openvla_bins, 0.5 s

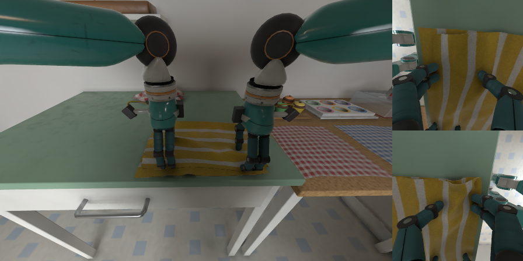R 121 63 332, 0 82 57, 7 57 -82, 51, tips 0 -35 145, 12 33 146, -12 33 146. L -69 53 346, 0 83 56, -5 -56 83, 73, tips 0 47 146, 12 -44 147, -12 -42 146. Base. Head 0 36. Camera 1061, 0 -81 -58

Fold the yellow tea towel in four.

128 128 129 128 128 128 164 128 122 128 128 136 128 128 136 127 128 131 123 129 128 128 194 128 134 127 128 124 128 128 123 128 128 128 128 128 128
